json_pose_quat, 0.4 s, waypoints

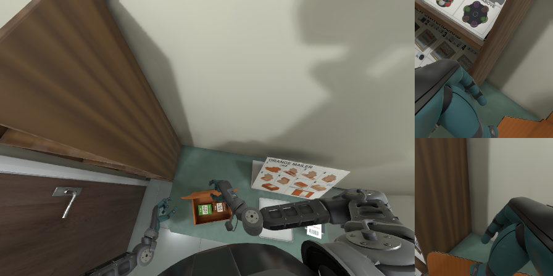R 219 -33 1110, 16 56 -81, 99 -7 14, 20, tips 15 23 124, 16 71 125, 6 44 75, -10 40 66. L 193 179 1008, 31 -81 -50, -93 -37 1, 21, tips 15 -22 124, 16 -72 125, 6 -44 75, -10 -40 66. Base. Head -12 69. Camera 215 -12 1809, 35 -8 -93, -21 -98 0
{"right": {"position": [0.219, -0.033, 1.110], "rotation": [0.153, -0.683, -0.663, -0.267], "gripper": 0.020, "thumb": [0.015, 0.023, 0.124], "index": [0.016, 0.071, 0.125], "middle": [0.006, 0.044, 0.075], "ring": [-0.010, 0.040, 0.066]}, "left": {"position": [0.193, 0.179, 1.008], "rotation": [0.285, 0.716, -0.486, 0.412], "gripper": 0.021, "thumb": [0.015, -0.022, 0.124], "index": [0.016, -0.072, 0.125], "middle": [0.006, -0.044, 0.075], "ring": [-0.010, -0.040, 0.066]}, "base": [0.000, 0.000, 0.000], "head": [-0.211, 1.201]}

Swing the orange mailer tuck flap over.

{"right": {"position": [0.212, -0.032, 1.077], "rotation": [0.154, -0.680, -0.666, -0.266], "thumb": [0.015, 0.022, 0.124], "index": [0.015, 0.071, 0.125]}, "left": {"index": [0.015, -0.071, 0.125], "middle": [0.006, -0.043, 0.074], "ring": [-0.010, -0.040, 0.065]}}
